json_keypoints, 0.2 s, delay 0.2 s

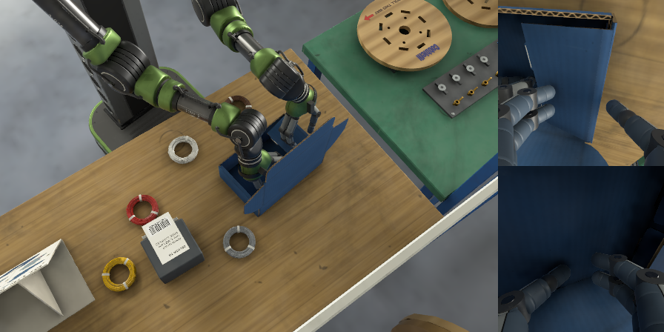R 702 25 28, 28 47 -84, -16 88 44, 23, tips 0 -21 145, 12 20 146, -12 19 147. L 672 140 80, 31 -18 -93, 6 98 -17, 57, tips 0 37 146, 12 -37 147, -12 -37 147. Base. Camera 1024 -372 1217, -30 28 -91, 67 74 0
{"right": {"points": [667.8, -31.1, 128.6, 705.1, 6.3, 18.7, 698.4, 44.2, 37.7], "thumb": [0.0, -20.5, 145.3], "index": [11.5, 19.7, 146.5], "middle": [-11.5, 19.2, 146.7]}, "left": {"points": [635.2, 161.3, 192.4, 674.4, 177.6, 73.8, 669.8, 102.1, 86.7], "thumb": [0.0, 37.1, 145.6], "index": [11.5, -36.7, 146.8], "middle": [-11.5, -36.7, 146.8]}, "base": [0.0, 0.0, 0.000]}

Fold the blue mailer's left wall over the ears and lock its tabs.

{"right": {"points": [667.8, -33.3, 114.6, 705.9, -6.6, -1.1, 695.5, 53.2, 29.1], "thumb": [0.0, -45.5, 149.3], "index": [11.5, 19.6, 146.5], "middle": [-11.5, 19.5, 146.0]}, "left": {"points": [634.9, 155.2, 168.1, 671.8, 166.4, 50.1, 668.1, 103.2, 60.3], "thumb": [0.0, 29.2, 145.7], "index": [11.5, -35.0, 146.7], "middle": [-11.5, -29.0, 146.8]}}
